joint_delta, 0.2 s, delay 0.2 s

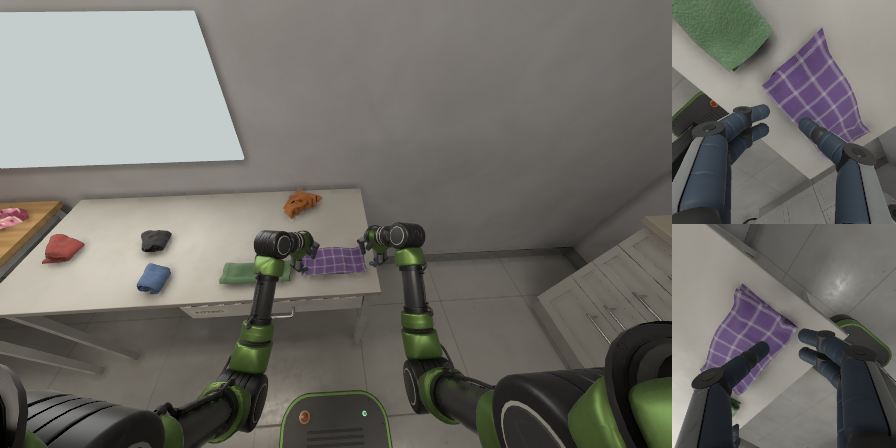R joints -1 8 111 30 -80 145, 569 -145 896, 11 10 -99, -74 -65 -15, 32, tips 0 -25 145, 12 24 146, -12 24 146. L joints -11 8 112 23 -77 152, 556 72 899, 11 -10 -99, 73 -67 15, 32, tips 0 25 146, 12 -24 147, -12 -24 147. Torso joints 597. Base. Head -3 49. Camera 112 -4 1600, 66 -3 -75, -5 -100 0

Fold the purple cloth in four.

R532587379592400327501t500500500i500500500m500500500 L479558415575431373501t500500500i500500500m500500500 B500500500 E499501
